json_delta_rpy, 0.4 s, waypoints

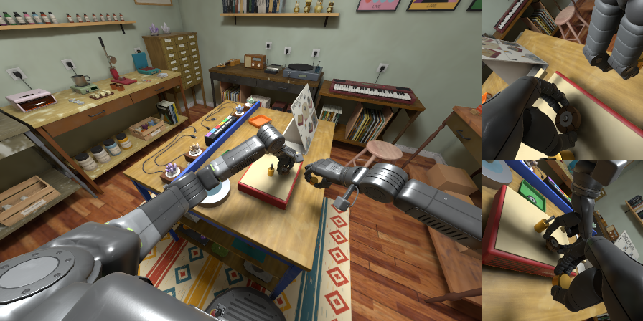R 502 -87 126, 32 9 -94, 53 81 26, 18, tips 14 31 124, 23 60 124, 6 67 125, -10 43 56, -22 41 51. L 569 21 89, 0 0 -100, -87 50 0, 38, tips 15 -21 124, 24 -74 125, 6 -73 125, -10 -41 58, -21 -40 53. Base. Camera 59 27 578, 69 25 -68, 34 -94 0

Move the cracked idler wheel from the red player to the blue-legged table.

{"right": {"position": {"x": -0.3, "y": 0.1, "z": 0.4}, "grip": 0.03, "thumb": {"thumb_x": -0.2, "thumb_y": 10.9, "thumb_z": -3.2}, "index": {"index_x": -0.5, "index_y": -1.6, "index_z": -0.8}, "middle": {"middle_x": -0.3, "middle_y": -9.3, "middle_z": -4.0}, "ring": {"ring_x": -0.1, "ring_y": 0.3, "ring_z": -0.3}, "little": {"little_x": 0.4, "little_y": 0.0, "little_z": 0.0}}, "left": {"position": {"x": 5.2, "y": 6.6, "z": 50.6}, "rotation": {"roll": -0.5, "pitch": -1.4, "yaw": 1.5}, "grip": 0.23, "thumb": {"thumb_x": 0.9, "thumb_y": -11.9, "thumb_z": -2.0}, "index": {"index_x": -1.1, "index_y": 7.7, "index_z": -1.3}, "middle": {"middle_x": 0.0, "middle_y": 6.4, "middle_z": -1.6}, "ring": {"ring_x": 0.0, "ring_y": -1.0, "ring_z": -2.0}, "little": {"little_x": 0.0, "little_y": -1.0, "little_z": -2.0}}, "base": {"forward": -0.1, "left": 0.0, "turn_left": 0.0}}
